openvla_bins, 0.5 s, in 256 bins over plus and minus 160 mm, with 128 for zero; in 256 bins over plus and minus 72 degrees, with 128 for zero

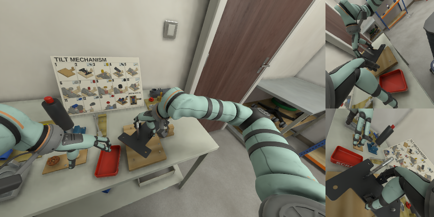R -71 87 441, -11 74 66, -88 -38 28, 62, tips 12 1 105, 20 76 105, 6 75 105. L -219 148 334, -12 76 64, -80 31 -51, 81, tips 13 10 103, 18 -89 104, 3 -90 105. Base. Head -25 25. Camera 463, 12 -76 -64

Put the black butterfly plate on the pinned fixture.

123 136 134 134 100 105 149 129 128 128 128 128 128 128 128 129 128 128 128 128 128 128 255 128 128 128 128 128 128 128 128 128 128 128 128 128 128
